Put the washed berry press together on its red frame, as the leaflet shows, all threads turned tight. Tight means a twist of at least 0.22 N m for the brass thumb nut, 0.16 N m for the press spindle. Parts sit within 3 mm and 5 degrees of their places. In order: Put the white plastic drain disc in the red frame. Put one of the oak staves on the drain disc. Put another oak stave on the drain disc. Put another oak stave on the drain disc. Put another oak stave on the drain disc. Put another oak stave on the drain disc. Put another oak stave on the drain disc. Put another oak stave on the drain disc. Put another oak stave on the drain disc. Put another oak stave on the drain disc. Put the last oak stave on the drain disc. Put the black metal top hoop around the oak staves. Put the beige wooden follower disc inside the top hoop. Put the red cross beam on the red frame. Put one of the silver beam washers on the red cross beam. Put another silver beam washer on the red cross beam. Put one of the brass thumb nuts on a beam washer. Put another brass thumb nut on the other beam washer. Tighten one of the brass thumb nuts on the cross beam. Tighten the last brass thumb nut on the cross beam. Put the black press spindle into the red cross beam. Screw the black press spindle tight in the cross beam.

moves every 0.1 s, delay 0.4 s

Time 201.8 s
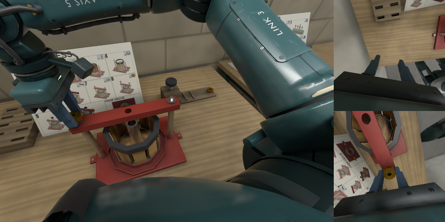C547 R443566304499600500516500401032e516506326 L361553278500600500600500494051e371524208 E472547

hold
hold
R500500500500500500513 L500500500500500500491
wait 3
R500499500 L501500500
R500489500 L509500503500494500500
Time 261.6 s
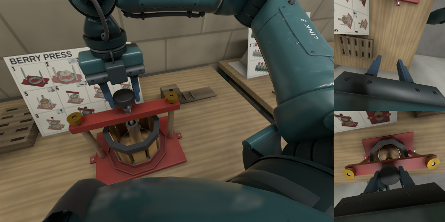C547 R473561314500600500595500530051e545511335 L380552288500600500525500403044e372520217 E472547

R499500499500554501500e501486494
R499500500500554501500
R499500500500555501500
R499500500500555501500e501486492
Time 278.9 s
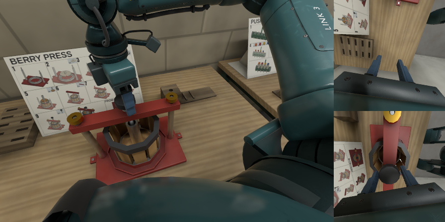C547 R473563314500600500564500424060e546505333 L380552288500600501525500403044e372520217 E472547

R500500500500445500500
R500500500500445500500e498508502
R500500500500445500500
R500499500501446500500
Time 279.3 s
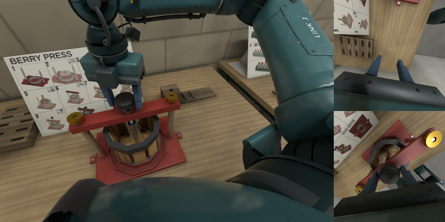C547 R473564314500600500600500498060e546511335 L380552288500600501525501403044e372520217 E472547

R500500501501449500500
R500501500500468500500
hold
R500500500
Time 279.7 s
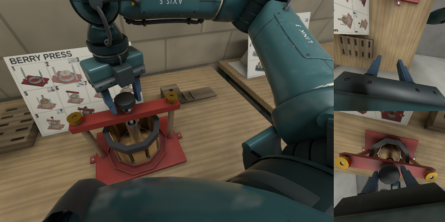C547 R473563314499600499568501574060e545515337 L380552288500600501525500403044e372520217 E472547

hold
R500500500500500499478
R500500500500501500500
R500500500500506500500e501495499
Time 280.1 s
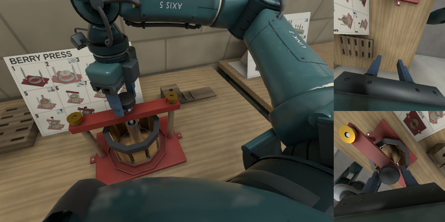C547 R473563314499600499525501597060e545518337 L380552288500600501525501403044e372520217 E472547

R500500500500525500500
R500500500500544500500
R500500500500553500500
R500500500500555500500e502487496
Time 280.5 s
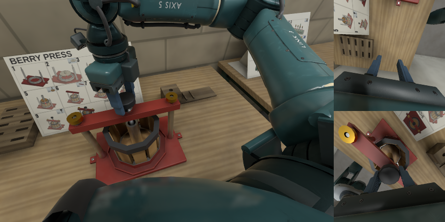C547 R473563314500600499526501597051e545518337 L380552288500600501525500403044e372520217 E472547

R500500500500555500500
R500500500500555500500
R500500500500555500500
R500500500500555500500e502488496
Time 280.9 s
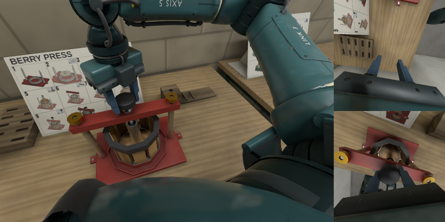C547 R473564314500600500574500567050e545516337 L380552288500600501525500403044e372520217 E472547

R500500500500555501500
R500500500500555501500
R500500500500554501500e502487494
R500500500500554501500
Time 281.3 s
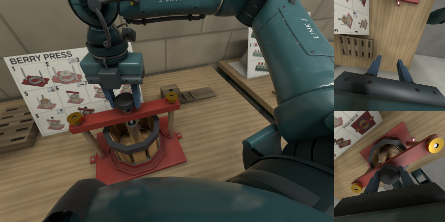C547 R473564314500600500599500489050e546511335 L380552288500600501525500403044e372520217 E472547

R500500500500555501500
R500500500500555501500e501487494
R500500500500555501500
R500500500500555500500
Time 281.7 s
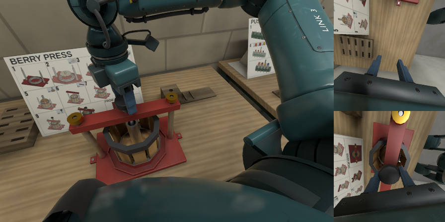C547 R473564314500600500558500419050e546505333 L380552288500600500525500403044e372520217 E472547

R500500500500555500500e500485491
R500500500500555500500
R500500500499555500500
R500500500499552500500e499485489
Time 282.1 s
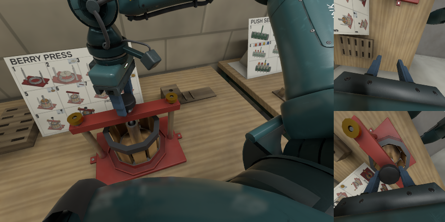C547 R473565314500600500478500403050e546500330 L380552288500600501525501403044e372520217 E472547

R500499500500541500500
R500499500500529501500
R500499500500524501500
R500499500500523501500
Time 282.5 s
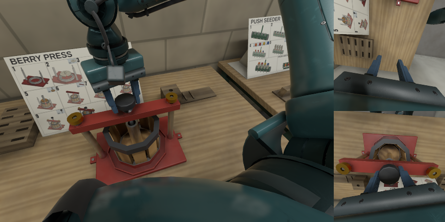C547 R473565314500600500412500452050e546494326 L380552288500600501525500403044e372520217 E472547

R500499500500522501500
R500499500500521501500
R500500500500498500500
hold
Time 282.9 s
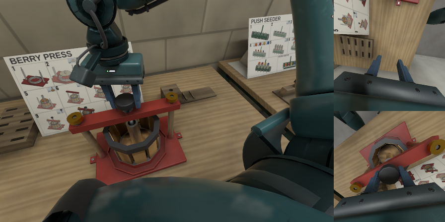C547 R473564314500600500400500502050e545489323 L380552288500600501525500403044e372520217 E472547

hold
hold
hold
R500500500500509500500
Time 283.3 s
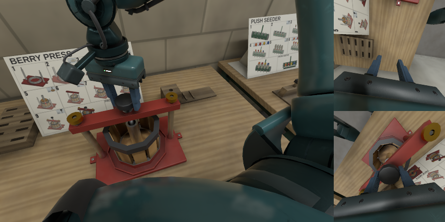C547 R473565314500600500402500521050e545487322 L380552288500600501525501403044e372520217 E472547

R500500500500517500500
R500500500500513500500
hold
R500500500500502500500
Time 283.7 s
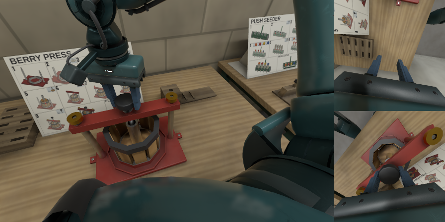C547 R473565314500600500402500519050e545488322 L380552288500600501525500403044e372520217 E472547

hold
R500500500500501500516
hold
hold
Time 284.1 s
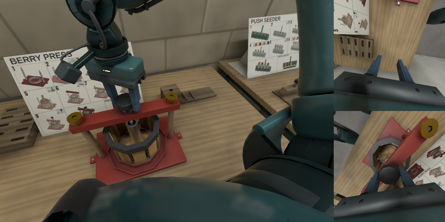C547 R473565314500600500406500533050e545487321 L380552288500600501525500403044e372520217 E472547

hold
R500498500
R500488500
R500476500500499500500
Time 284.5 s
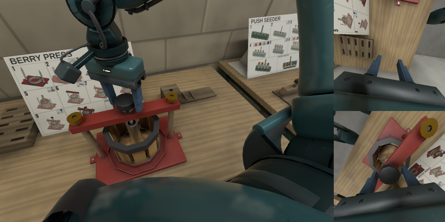C547 R473565314500600500406500534066e545487321 L380552288500600501525500403044e372520217 E472547

R501463501
R505456505
R518466518
R531482533e532504501
